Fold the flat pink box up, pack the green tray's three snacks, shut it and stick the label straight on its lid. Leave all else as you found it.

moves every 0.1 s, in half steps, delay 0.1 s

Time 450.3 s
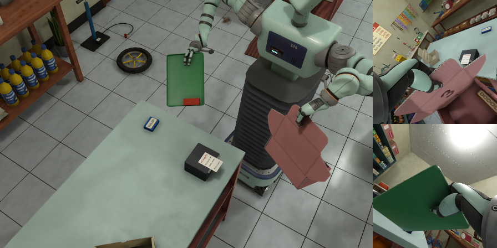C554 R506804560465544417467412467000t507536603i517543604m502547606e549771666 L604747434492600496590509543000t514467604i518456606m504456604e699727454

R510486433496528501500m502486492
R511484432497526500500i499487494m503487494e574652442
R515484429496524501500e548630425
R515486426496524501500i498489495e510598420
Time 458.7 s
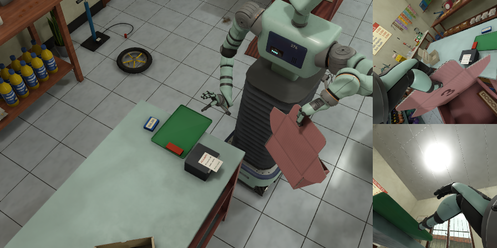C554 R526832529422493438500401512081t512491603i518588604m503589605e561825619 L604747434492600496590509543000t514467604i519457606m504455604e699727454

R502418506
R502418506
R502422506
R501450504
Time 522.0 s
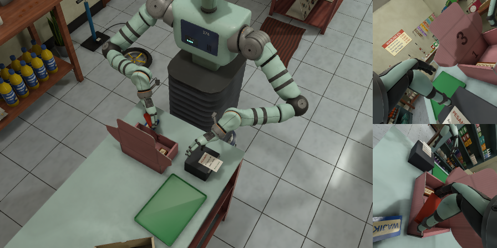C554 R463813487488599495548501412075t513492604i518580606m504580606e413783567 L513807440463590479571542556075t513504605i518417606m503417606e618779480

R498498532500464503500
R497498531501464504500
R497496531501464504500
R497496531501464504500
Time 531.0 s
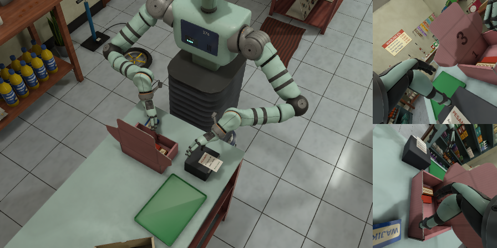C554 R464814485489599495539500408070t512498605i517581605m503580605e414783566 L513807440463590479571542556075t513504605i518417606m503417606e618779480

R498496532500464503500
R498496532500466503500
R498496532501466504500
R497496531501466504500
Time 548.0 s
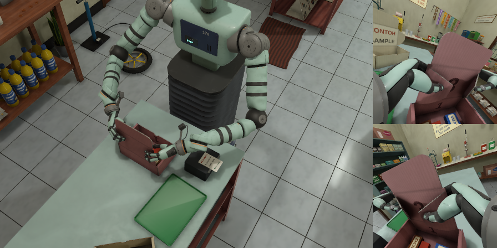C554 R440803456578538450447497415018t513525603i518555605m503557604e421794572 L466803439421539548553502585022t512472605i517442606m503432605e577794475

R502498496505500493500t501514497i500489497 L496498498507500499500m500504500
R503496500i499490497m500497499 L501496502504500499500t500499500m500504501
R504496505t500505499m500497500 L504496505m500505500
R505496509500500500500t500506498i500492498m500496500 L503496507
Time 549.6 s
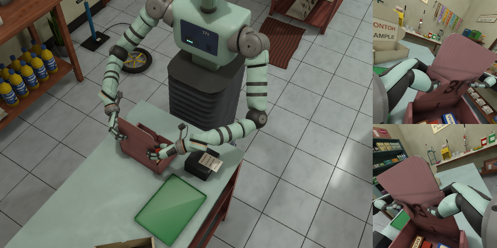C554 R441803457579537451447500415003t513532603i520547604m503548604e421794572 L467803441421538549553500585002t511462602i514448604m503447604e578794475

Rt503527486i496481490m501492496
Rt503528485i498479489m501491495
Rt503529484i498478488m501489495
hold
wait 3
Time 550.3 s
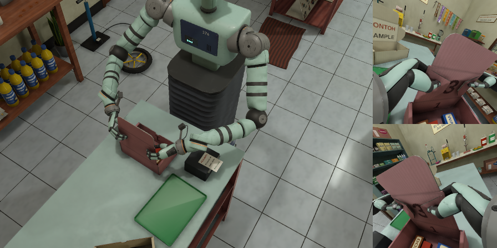C554 R441803457579537451447500415003t513532603i518547604m505548604e421794572 L467803441421538549553500585002t511462602i514448604m503447604e578794475

L501496502497502500500t502486493i502512496m500505498
L500496500496504498500t500499500i500501500m500501500
L500496500494506499500t500501500i500499500m500499500
L502494499492506499500t500501500i499498500m500498500
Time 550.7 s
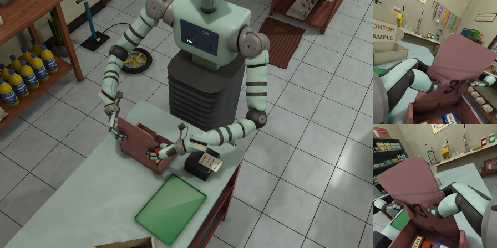C554 R441803457579537451447500415003t513532603i518547604m505548604e421794572 L467803440423540550555502583005t511464603i514447604m503446604e577794474

L504494499486504496500t500499500i499500500m500500499
Rt503529485m499489494 L514490501477502493500t500499499i499500500m500499500
L523488502468498492500t500504499i499496500m500495500
L527486501465496492500t501518500i500487500m500489501
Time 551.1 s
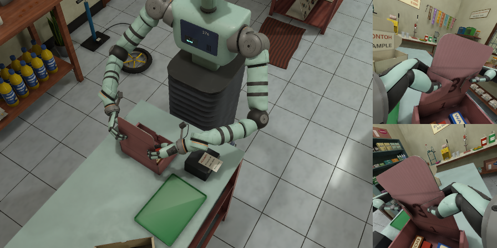C554 R441803457579537451447500415003t512532604i518547604m503547604e421794572 L469802440426551543556513581010t511467603i513444605m503444604e580792473

L530486499465496492500t501514500i502493500m500496501
L531488493467494494500t502518500i503491500m501493501
L528488490468492492500t501508500
L524488488468492492500t501510501i503491501m500490500
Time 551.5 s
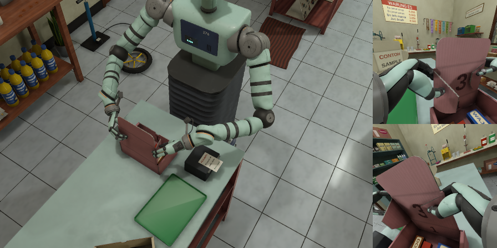C554 R441803457579537451447500415003t512532604i518547604m502547604e421794572 L476800438428565524554531578039t513485603i516433605m503435605e586793475

Ri499479489m502488493 L521484488468492492500t500504501i502495501m500494500
L519468485470490488500i501498500m500497500
R500498500505500496500 L513452484475486485500i501502500m500502500
R497500497512500490500 L505442483475486485500i500504500m500503500
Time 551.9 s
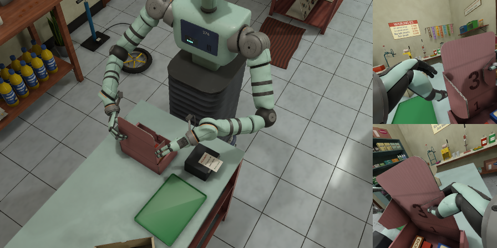C554 R441803457580537452447504415003t512531604i517546604m503547604e421794571 L480793433434575500551544574047t513489604i518429605m503430605e587794476

R496502495518500488500 L493430485473486483500
R496504495520500486500 L479420486478484482500
R495504494520500486500 L467410488479484481500i500501500
R495506494523500487500i500481490 L462408487479484481500
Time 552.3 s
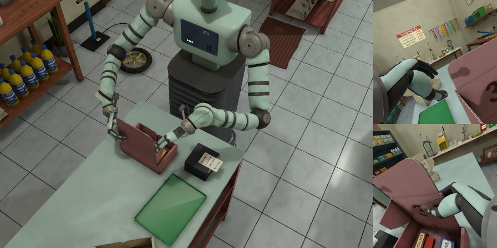C554 R440803455583535456448519417003t511530604i517545604m503547604e418790568 L476777429445581482549550571045t513489604i517432606m503432605e576789470

R495508494523500487500 L450422492481484480500
R496508495523500487500t505531484i500483491 L431448497485486479500
R497508497518500488500 L413474504490486478500
L404492508492488478500
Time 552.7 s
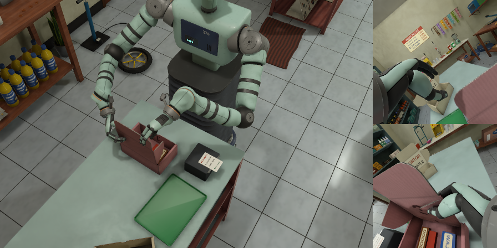C554 R439803454586533461451536420004t510530604i517544604m503548604e417786564 L462766427461586467549550571045t513489604i517432606m503432605e554779465

R501508502504500499500 L402504515496490480500
Rt506532483i500484492m501487492 L406510527499492483500
L419524537501496489500e426470526
L442548539503498495500e461482516
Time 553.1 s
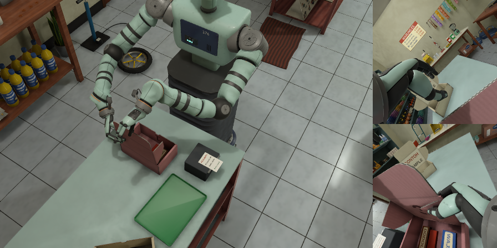C554 R439803454586532462451537421004t510529604i517544604m501548604e417785563 L442769432475590464551544574045t513489604i517432606m503432605e533770470

L466550531503500497500e483494508
L489526514
hold
hold
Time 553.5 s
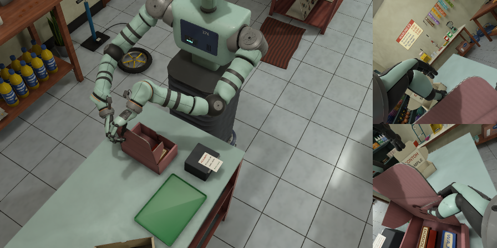C554 R439803454586532462451537421004t510529604i517544604m501548603e417785563 L437776437476591465552542574044t513489604i517432606m503432605e531770471

hold
Ri499486492m504486491
hold
L503500497
R503506503
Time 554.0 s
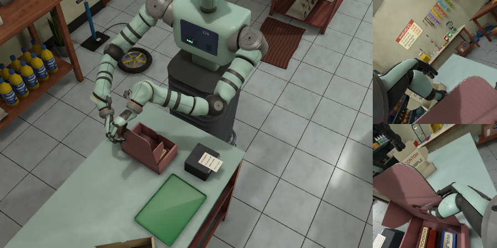C554 R439803454586533462451537421004t511529604i520543603m500548603e417785563 L438776436476591465552542574044t513489604i517432606m503432605e531770471

Ri497488493m504485491 L502498499
hold
hold
Ri500485493m501486492 L511494514
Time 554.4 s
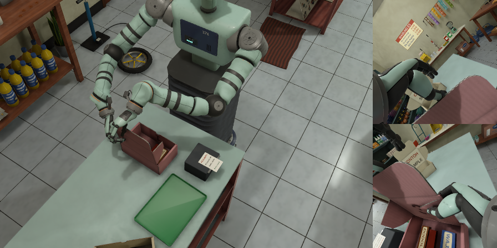C554 R439804454586533462451537421004t512529604i515544603m505547603e417785563 L437776436476591465552542574044t513489604i517432606m503432605e531770471

L519490526
L521492529
Ri498488494m503486491 L521496529
L522500531t500502500
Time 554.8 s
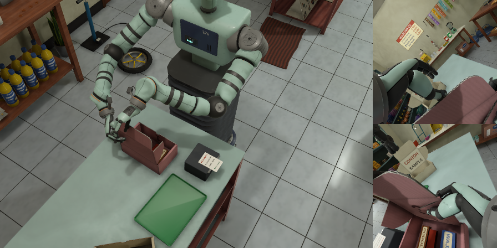C554 R439804454586533462451537421004t511527605i519541603m502548603e417786564 L441775442476591465552542574042t513487604i517432606m503432605e533774472

Rt505535482i497490495 L521504529498500501500e516512497
L520510528t500503500e519510495
Rm497487493 L521516526t500504500
L519520523
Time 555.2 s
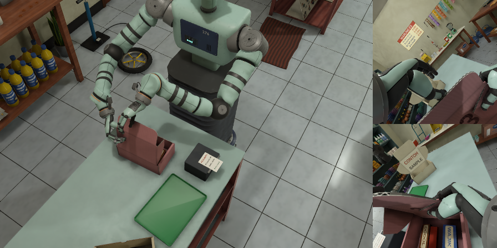C554 R439804454586533462451537421004t508528604i517541603m508548603e417785563 L446777448476590464551543574043t513487604i517432606m503432605e537778473

Rt509535482i500491495m496486492 L516524520t500504500
L514526517503500497500t500504500e514512499
Rt512534482m496485491 L513528516505500496500e512506498
L509532511506500495500e507508502
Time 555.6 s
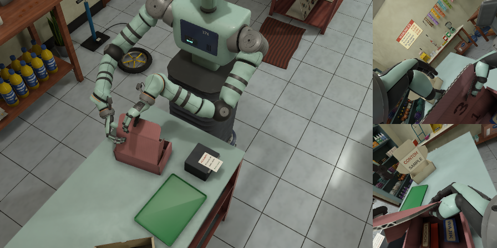C554 R439804454586533462451537421002t505530603i517540602m508550603e417786564 L448783452477591466552541575043t513488604i517432606m503432605e539782474

Rt516533483i499493497m496482489 L505532506511500494500
Rt519533483i499497499m499481488 L503534500514500491500t499505500
R500498500500500500500t515525490i500499500m499486493 L500534497512500490500
R500496500491502508500t506509498i500499499m499494497 L499522498508500494500t500508501
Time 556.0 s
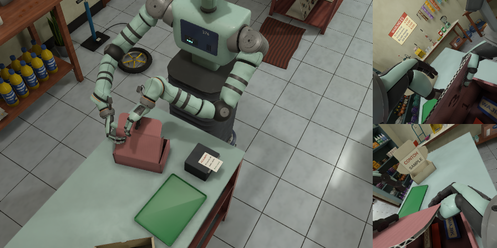C554 R439805454586532462451536421001t500531602i517538602m505551604e417786564 L449790453483595474554531578040t512484604i517432606m503432605e539783475

R500496500483506517500t501499500i500500499m500500499 Lt500510501
R501492502478508520500t501498500i500501499m500501499 Lt501510501
R501492504477508519500t502501500i501500500m499500500 Lt501510500
R499494511486504511500t502501500i501501501m500501501
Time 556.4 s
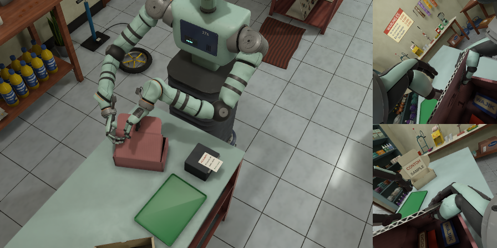C554 R438805454580537452444517419005t499528603i517538601m505552603e419790568 L449792453484596476554529579045t512490605i517432606m503432605e539783475

R495496517t502498500i501504501m500504501
R491496520t507489501i500515503m500512501
R486496524t510495502i500512503m499507501 L503498500t501502500
R480496524t513492501i500515502m499508500 Lt501501500
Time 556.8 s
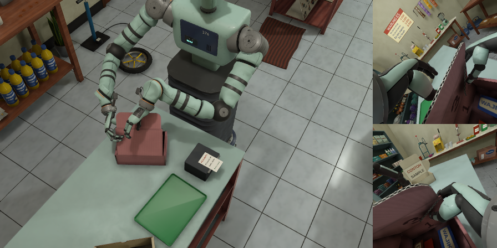C554 R435804458579537451443514419022t505521604i518549604m505560605e417791573 L449792453484596476554529579050t512494605i517432606m503432605e539783475

R479496522t512496500i500508501m499503500 Lt501499500
R477496519t510491500i500511501m499509500 Lt500498500
R472496520t508486499i500513501m498514500 Lt500497500
R454498532t505486499i500511500m498514499
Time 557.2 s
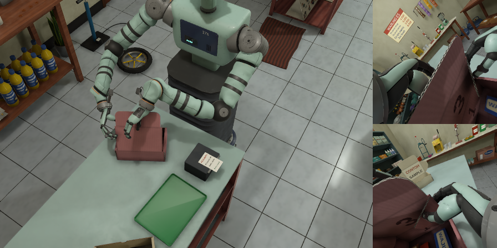C554 R429804463579537451443514419042t517511604i518562605m504570605e415790577 L449792453484596476554529579048t513492605i517432606m503432605e539783475

R443498541t500492500i500507500m500505500 Lt500498500
R463496530t495501501m500497500 Lt500498500
R490496510t494505501m501494500 Lt500498499
Rt495505500m500495500
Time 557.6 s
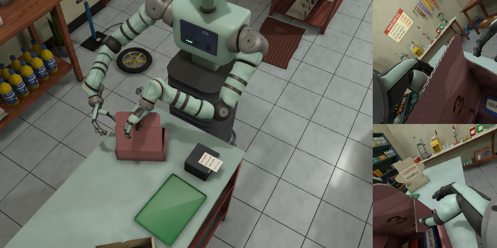C554 R421804469579537451443514419052t515506604i518569605m503573605e413788582 L449792453484596475554529579045t513490605i517432606m503432605e539783475

hold
Rt499501500
hold
hold
Lt500500501
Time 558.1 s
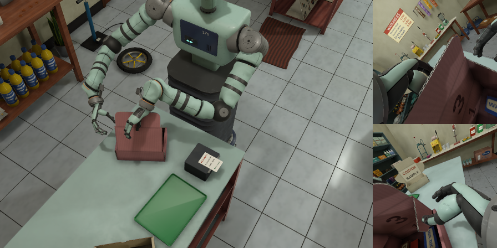C554 R421804469579537451443515419049t513509604i518569605m503570605e413788582 L449792453484596475554529579044t513489604i517432606m503432605e539783475

hold
hold
R468476505498500504500t500506500i500494500m500495500 L503482482
R439456511495500509500t500511500i500489500m500489500 L503466462
R456454510491502518500t500512500i500488500m500488500 L501458460
